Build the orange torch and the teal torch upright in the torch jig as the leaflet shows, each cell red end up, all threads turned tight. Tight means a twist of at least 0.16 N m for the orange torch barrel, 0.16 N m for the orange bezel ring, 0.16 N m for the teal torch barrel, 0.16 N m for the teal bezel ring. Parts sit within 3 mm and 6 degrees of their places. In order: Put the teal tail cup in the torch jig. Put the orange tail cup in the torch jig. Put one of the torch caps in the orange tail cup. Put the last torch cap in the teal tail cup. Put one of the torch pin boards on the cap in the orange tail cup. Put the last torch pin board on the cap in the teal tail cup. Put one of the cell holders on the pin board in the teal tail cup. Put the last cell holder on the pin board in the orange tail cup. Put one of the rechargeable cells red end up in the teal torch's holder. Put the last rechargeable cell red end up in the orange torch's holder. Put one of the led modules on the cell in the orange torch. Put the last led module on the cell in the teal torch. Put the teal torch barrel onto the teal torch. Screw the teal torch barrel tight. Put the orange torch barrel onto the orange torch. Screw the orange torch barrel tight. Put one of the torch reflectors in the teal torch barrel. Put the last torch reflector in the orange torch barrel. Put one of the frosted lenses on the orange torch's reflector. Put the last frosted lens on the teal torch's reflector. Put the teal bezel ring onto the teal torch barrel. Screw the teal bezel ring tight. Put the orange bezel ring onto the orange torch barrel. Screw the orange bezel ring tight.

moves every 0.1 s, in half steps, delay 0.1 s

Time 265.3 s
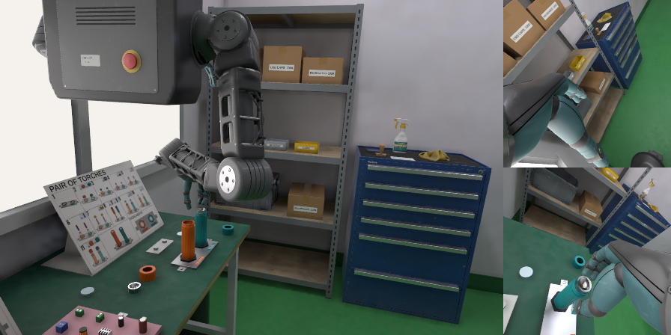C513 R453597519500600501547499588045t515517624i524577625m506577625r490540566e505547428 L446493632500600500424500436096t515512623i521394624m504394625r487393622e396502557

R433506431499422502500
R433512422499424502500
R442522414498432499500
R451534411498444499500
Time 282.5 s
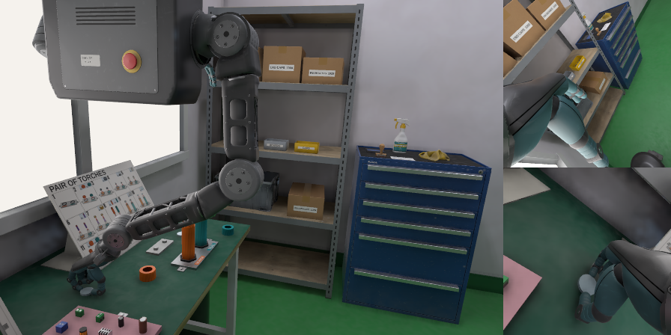C513 R394641453500600500403500526017t517524607i517568607m506544565r490542557e498552444 L446493632500600500424500436096t515512623i521394624m504394625r487393622e396502557

R518440516
R542438533
R564446552
R575454563
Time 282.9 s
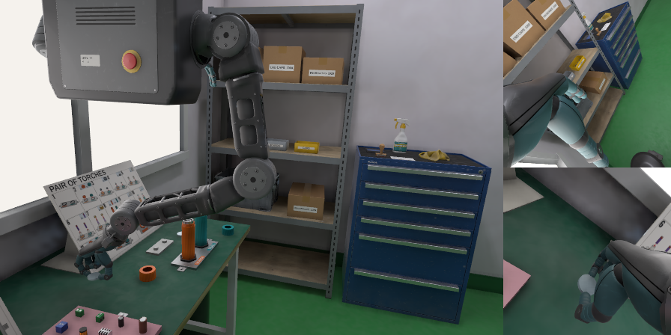C513 R402629459500600500403500526017t517524607i517568607m506544565r490542557e510550447 L446493632500600500424500436096t515512623i521394624m504394625r487393622e396502557

R579454566
R577456564
R577456564e576466545
R577456564501500498500e572460546
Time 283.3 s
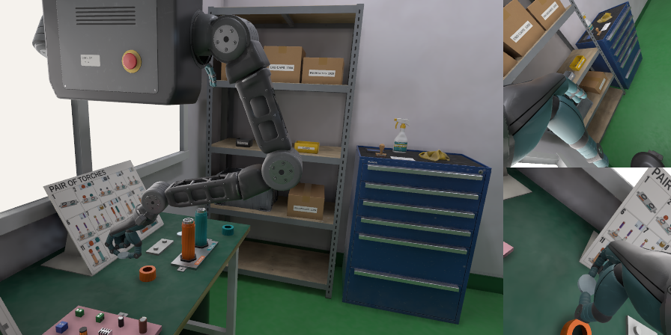C513 R416621471500600500403500526017t517524607i517568607m506544565r490542557e523546453 L446493632500600500424500436096t515512623i521394624m504394625r487393622e396502557

R575456563
R577456564
R577456564
R577454566
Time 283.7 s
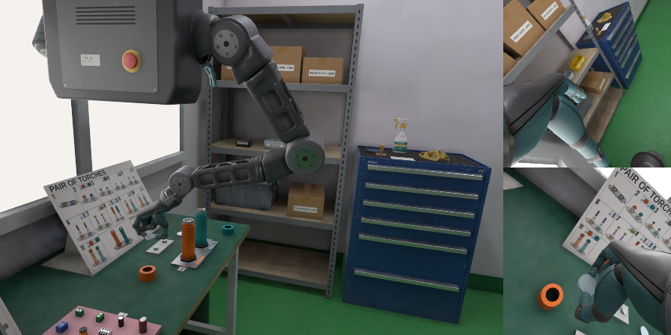C513 R434611486500600500403500526017t517524607i517568607m506544565r490542557e541534463 L446493632500600500424500436096t515512623i521394624m504394625r487393622e396502557

R575456563
R575456563
R573462558
R556484545
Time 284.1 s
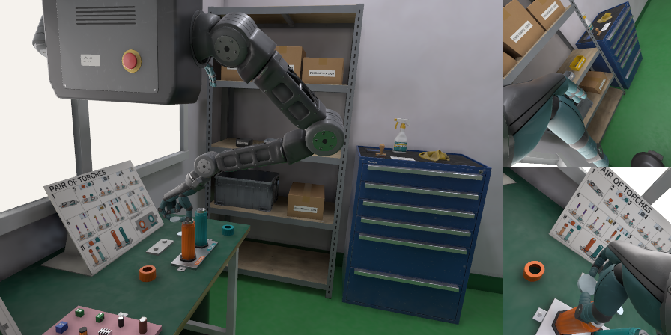C513 R448603497500600500403500526017t517524607i517568607m506544565r490542557e550524467 L446493632500600500424500436096t515512623i521394624m504394625r487393622e396502557

R535506529
R515512513
R505506506
hold
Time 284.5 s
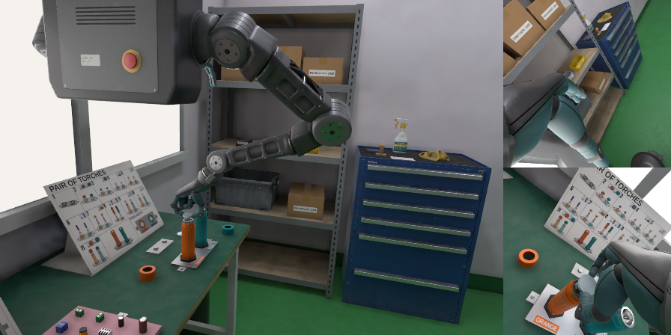C513 R454603502500600500403500526017t517524607i517568607m506544565r490542557e555518470 L446493632500600500424500436096t515512623i521394624m504394625r487393622e396502557

hold
hold
R501504498
R503508497
R503510497
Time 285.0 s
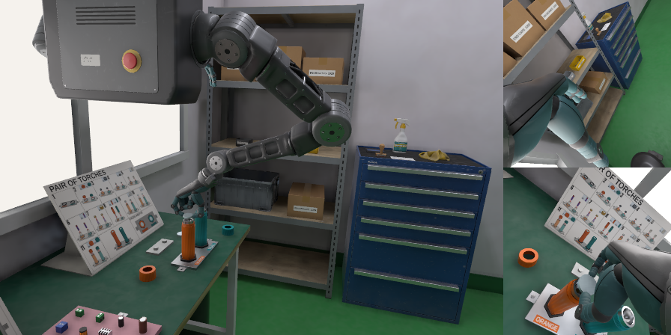C513 R454604502500600500403500526017t517524607i517568607m506544565r490542557e555518470 L446493632500600500424500436096t515512623i521394624m504394625r487393622e396502557

R501512498
R498512499
R500510500
R502506501
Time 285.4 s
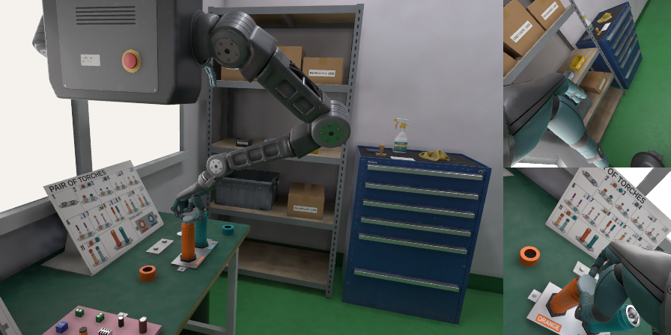C513 R454606502500600500403500526016t517525606i517568608m506544565r490542557e554519470 L446493632500600500424500436096t515512623i521394624m504394625r487393622e396502557

R500498500
hold
hold
hold
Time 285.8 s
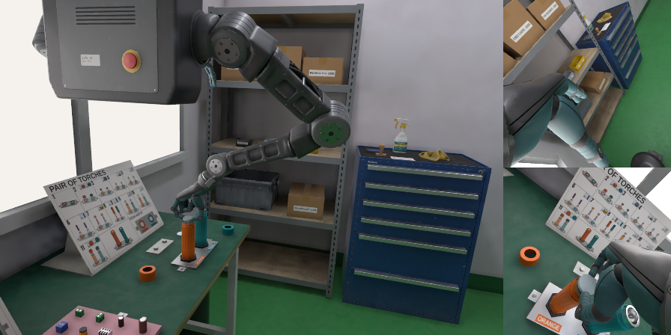C513 R454605502500600500403500526016t517525606i517568608m506544565r490542557e554519470 L446493632500600500424500436096t515512623i521394624m504394625r487393622e396502557

hold
hold
R502498501
hold
R500498500
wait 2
R500502500
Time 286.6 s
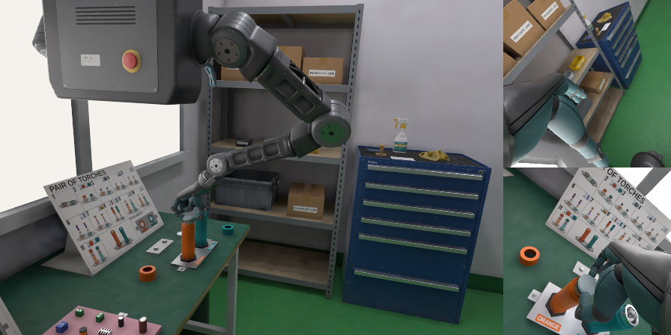C513 R454605502500600500403500526016t517525606i517568608m506544565r490542557e554518470 L446493632500600500424500436096t515512623i521394624m504394625r487393622e396502557

R501506498
R501506498
hold
R500500500
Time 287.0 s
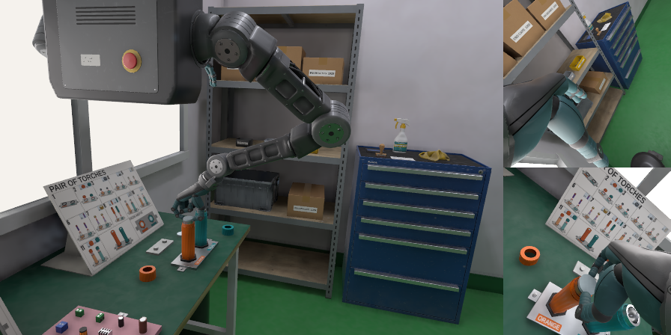C513 R454606502500600500403500526016t517525606i517568608m506544565r490542557e554519469 L446493632500600500424500436096t515512623i521394624m504394625r487393622e396502557

hold
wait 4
Rt500501499i501497499
Rt500500499i500499500
Rt500498500i500502500
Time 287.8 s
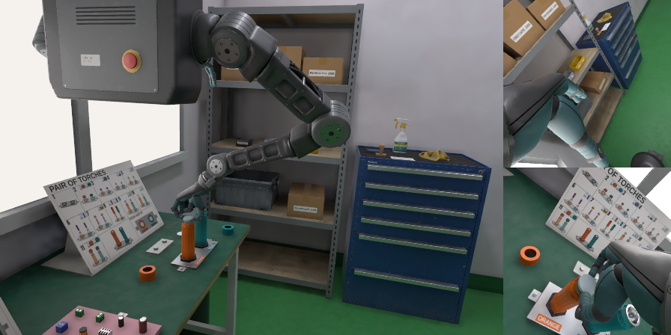C513 R454606502500600500403500526017t517525606i517569608m506544565r490542557e554519470 L446493632500600500424500436096t515512623i521394624m504394625r487393622e396502557

Rt499495500i499504500
Rt498492501i499507499m500500502r500499502
Rt499494501i499507500m500499505r500499505
Rt500497500i500504500m500500506r500498506
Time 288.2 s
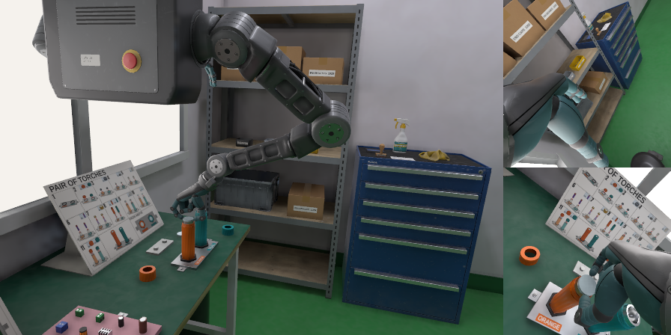C513 R454606502500600500403500526027t515517607i516576607m506544567r490541559e554519469 L446493632500600500424500436096t515512623i521394624m504394625r487393622e396502557

Ri500501500m500500506r500499506
hold
Rm500500503r500500503
hold
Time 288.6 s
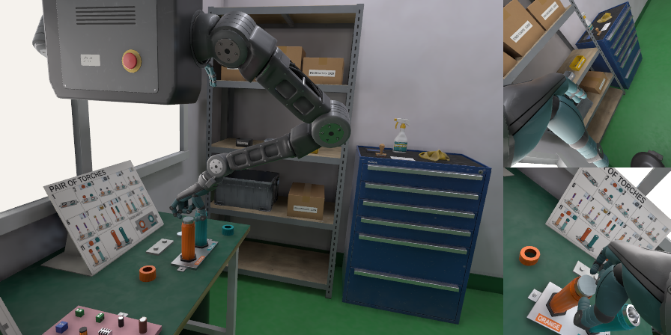C513 R454606502500600500403500526028t516517606i516577607m506543574r490540565e554519469 L446493632500600500424500436096t515512623i521394624m504394625r487393622e396502557

hold
R499480502501504498500
R498448508500510500500
R493440523500528500500
R486462548500554500500
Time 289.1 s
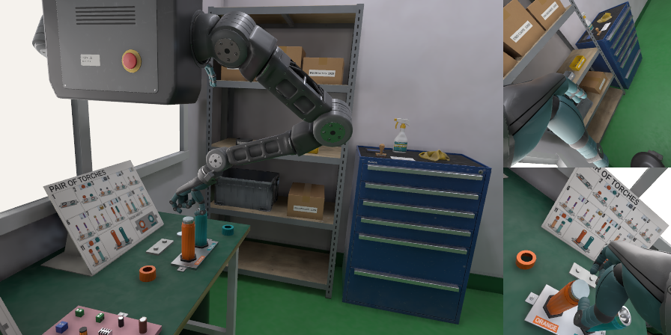C513 R454599503500600500405500531028t516517606i516577607m506543574r490540566e555518468 L446493632500600500424500436096t515512623i521394624m504394625r487393622e396502557

R477492566500574500500
R474516574500582500500
R476528574502584501500
R477532572502584501500e411580476
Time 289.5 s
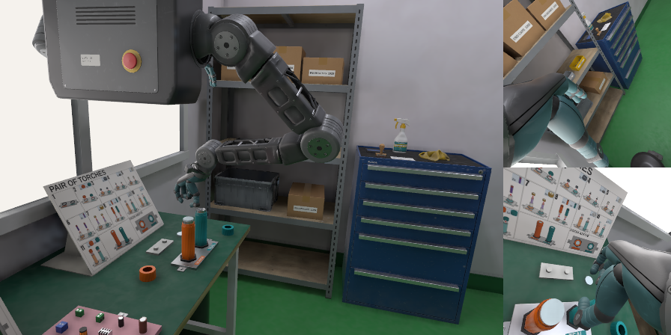C513 R449599518501600499438501578028t516517606i516577607m506543574r490540566e544532460 L446493632500600500424500436096t515512623i521394624m504394625r487393622e396502557

R477532572502584501500e400576486
R476532574502584499500e387570494
R476534574501584498500e375564499
R474534574501584498500e368554510
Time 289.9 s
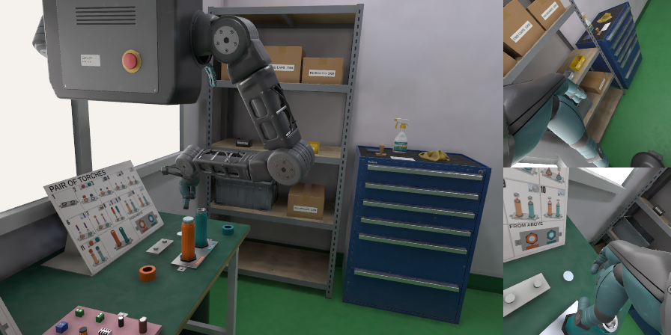C513 R445605531500600499485501599028t516517606i516577607m506543574r490540566e529543458 L446493632500600500424500436096t515512623i521394624m504394625r487393622e396502557

R477536572502584499500e365542521
R475542572502582499500e361528535
R478554560500570500500e378514540
R483564543500548500500
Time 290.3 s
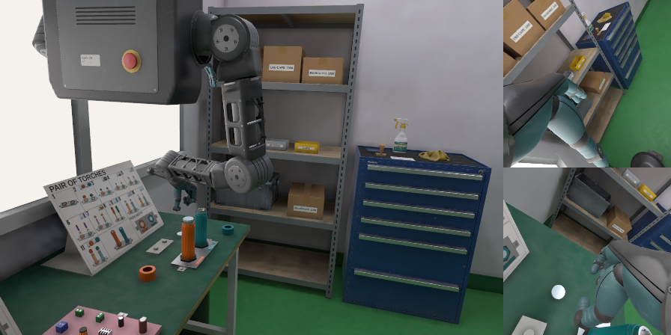C513 R440614548499600499547501588028t516517606i516577607m506543574r490540566e496552464 L446493632500600500424500436096t515512623i521394624m504394625r487393622e396502557

R493568523501526498500
R498566508
R498550501
R500526500
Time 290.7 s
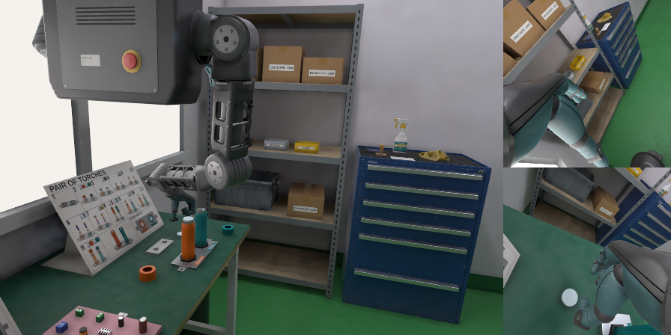C513 R439626550500600499557501582028t516517606i516577607m506543574r490540566e488552468 L446493632500600500424500436096t515512623i521394624m504394625r487393622e396502557

R500506500
hold
hold
R501520502
R503540505500502500500
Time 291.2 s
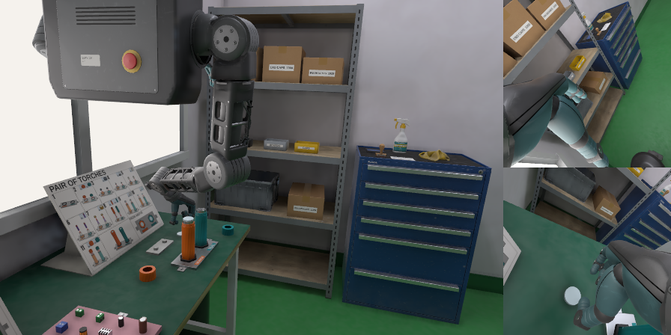C513 R439628551500600499557500582028t516517606i516577607m506543574r490540566e487552469 L446493632500600500424500436096t515512623i521394624m504394625r487393622e396502557

R501546504
R499540502e495494524
R500536500e506492531
R502532501e506492531
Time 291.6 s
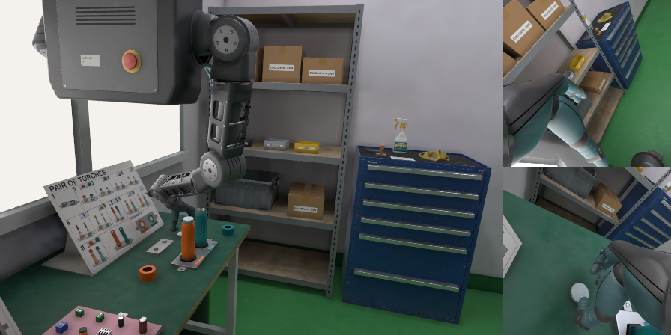C513 R439637551500600499558500582028t516517606i516577607m506543574r490540566e485551474 L446493632500600500424500435096t515512623i521394624m504394625r487393622e396502557

R499520502e501496519
Re502498507
hold
hold
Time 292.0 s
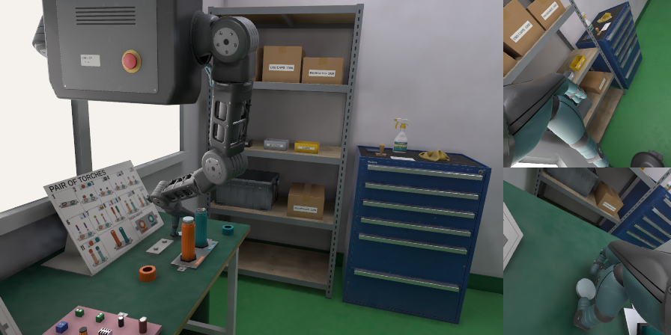C513 R439641551500600499558500582028t516517606i516577607m506543574r490540566e485550476 L446493632500600500424500436096t515512623i521394624m504394625r487393622e396502557

hold
R500504500
R500506500e502496509
R500508500e504496514
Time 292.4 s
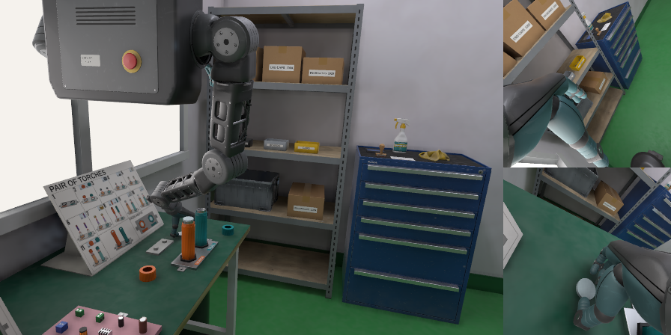C513 R439641551500600499558501582028t516517606i516577607m506543574r490540566e485550477 L446493632500600500424500436096t515512623i521394624m504394625r487393622e396502557

R502508501e504496514
hold
R500500500
R501500498
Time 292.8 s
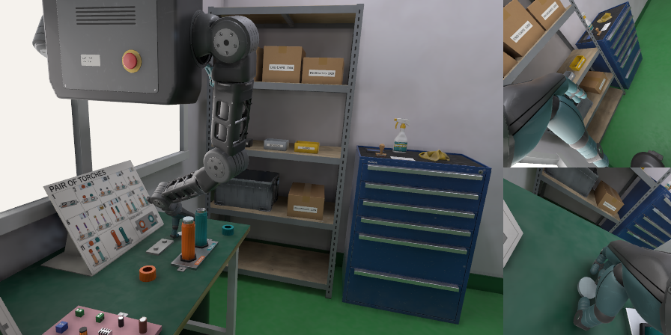C513 R440642551500600499558500582028t516517606i516577607m506543574r490540566e486549479 L446493632500600500424500436096t515512623i521394624m504394625r487393622e396502557

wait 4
Rt500504500i500495501
R499500498t501505500
R497500497
Rt501503500i501495500
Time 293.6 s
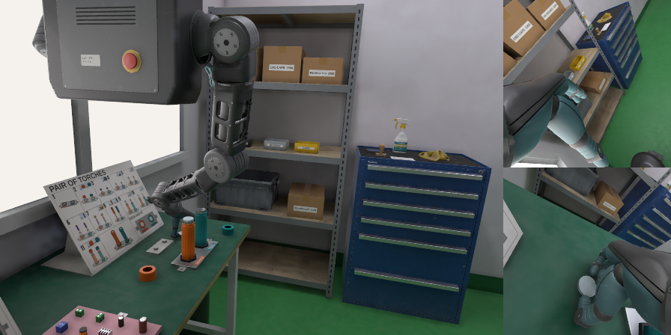C513 R440642551500600500558500582022t516521606i516573608m506543574r490540566e486549478 L446493632500600500424500436096t515512623i521394624m504394625r487393622e396502557

Ri501495500
R498502499i501495500
Rt500498500i500499500
Rt500501499i500498499m500500499r500500499
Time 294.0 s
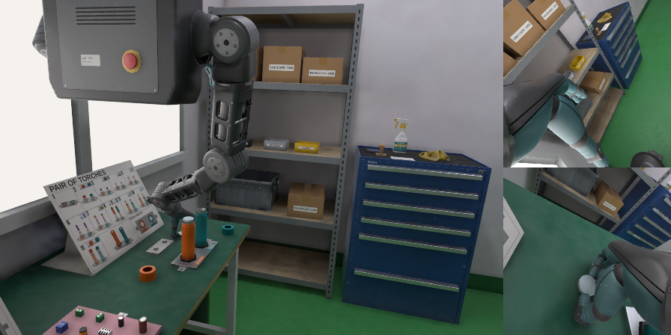C513 R439642551500600499558500582018t517522607i517568608m506543574r490540566e485549478 L446493632500600500424500436096t515512623i521394624m504394625r487393622e396502557

Rt500503499i500497499m500500497r500500497
hold
R500496500t500503500i501496499m500500497r500500497
R500488500t500503500i501495499m500500497r500500497
R500466500t500503499m500500497
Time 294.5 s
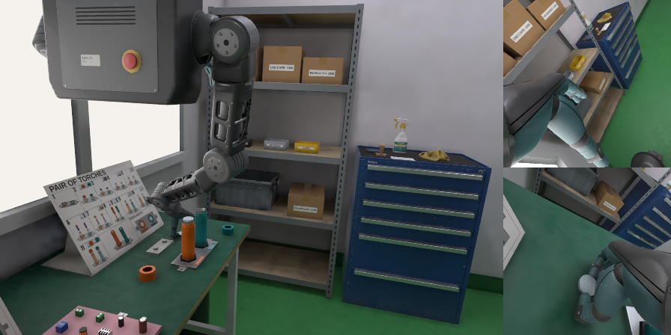C513 R439642551500600499558500582017t517524607i517568607m506544571r490540562e486549478 L446493632500600500424500436096t515512623i521394624m504394625r487393622e396502557

R500442500m500500497r500500497
R502420499
R502408499m500500497r500501498
R507404492e541502487
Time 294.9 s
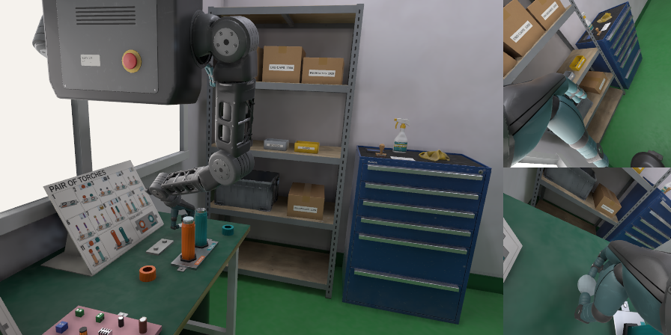C513 R439628551500600500558500582016t517524607i517568608m506544567r490540559e492550474 L446493632500600500424500436096t515512623i521394624m504394625r487393622e396502557

R518406482500504500500
R535420464500508500500m500501499r500501499
R549436447500510500500
R558452436501512498500
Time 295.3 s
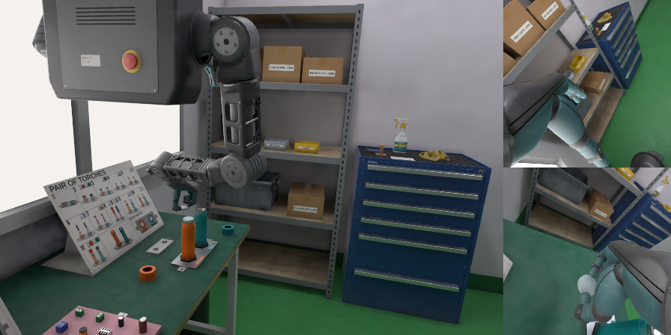C513 R444610546499600500560501580017t517524607i517568608m506544565r490542558e502551468 L446493632500600500424500436096t515512623i521394624m504394625r487393622e396502557

R563460433501514498500e557494448
R563464433498514499500e559490448
R560468436498512499500e554488451
R545490453500510500500
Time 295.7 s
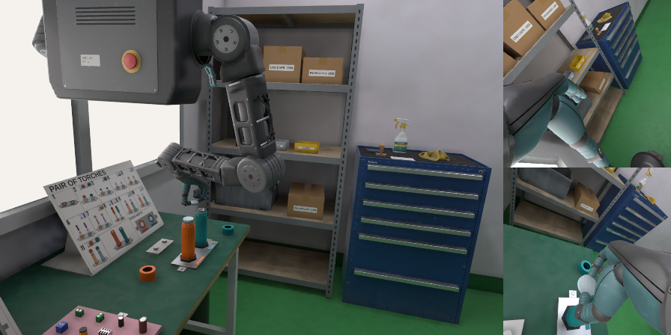C513 R455603534499600500567500575017t517524607i517568608m506545565r490542558e512550460 L446493632500600500424500436096t515512623i521394624m504394625r487393622e396502557

R527510470501506498500
R510514486
R504508495
hold
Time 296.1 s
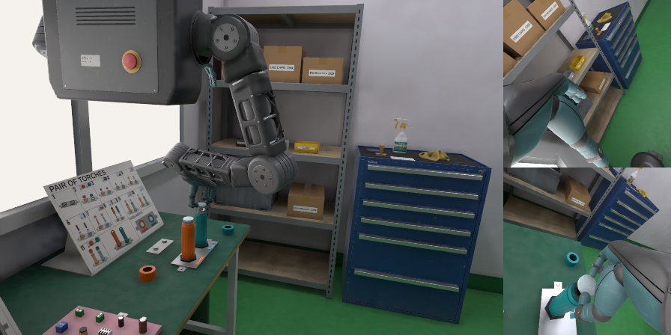C513 R462602527500600500570500571017t517524607i517568608m506545565r490542558e517548453 L446493632500600500424500436096t515512623i521394624m504394625r487393622e396502557

hold
hold
R498502499
R499506498498500501500
R499510498
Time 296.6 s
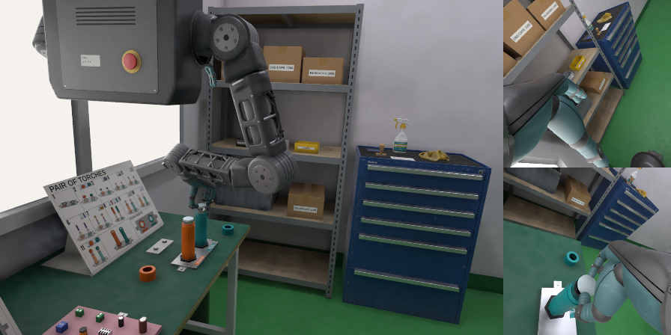C513 R462603526500600500570500571017t517524607i517568608m506545565r490542558e517548453 L446493632500600500424500436096t515512623i521394624m504394625r487393622e396502557

R501510498
R498510499
R498510499
hold
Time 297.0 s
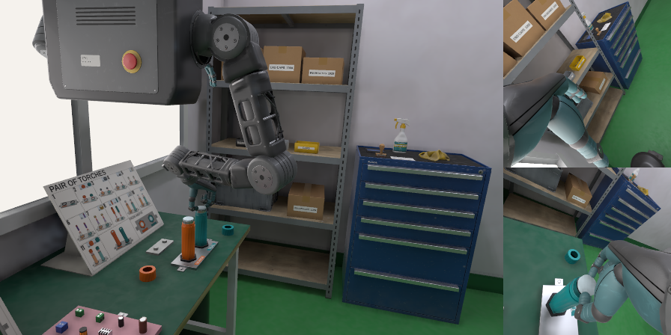C513 R462605526500600499570501571017t517524607i517568608m506545565r490542558e517548453 L446493632500600500424500436096t515512623i521394624m504394625r487393622e396502557

R500504500
R500500500
hold
hold
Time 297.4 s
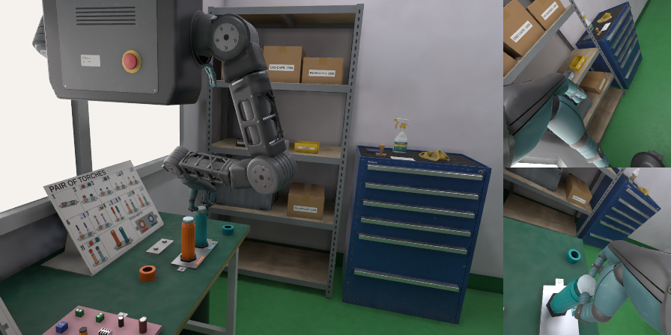C513 R461605526500600499570501571017t517524607i517568608m506545565r490542558e516549453 L446493632500600500424500436096t515512623i521394624m504394625r487393622e396502557

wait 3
Rt500501499i500498499
Rt500499500i500499500
Rt500498500i500502500
Rt500496500i500504500
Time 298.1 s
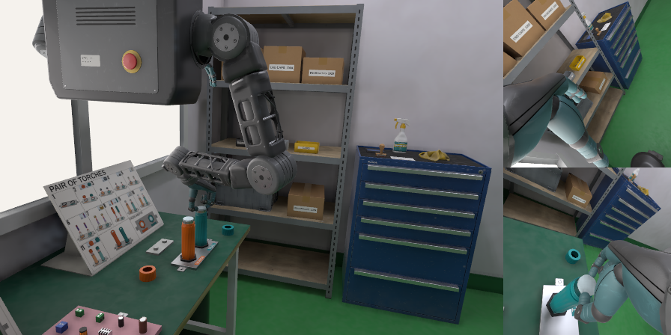C513 R462605526500600499570501571018t517523607i517569608m506545565r490542558e516549453 L446493632500600500424500436096t515512623i521394624m504394625r487393622e396502557

Rt498493500i499507499m500499502r500499502
Rt499495500i499506500m500499505r500499505
Rt499498500m500499507r500499506
Rm500500506r500499505
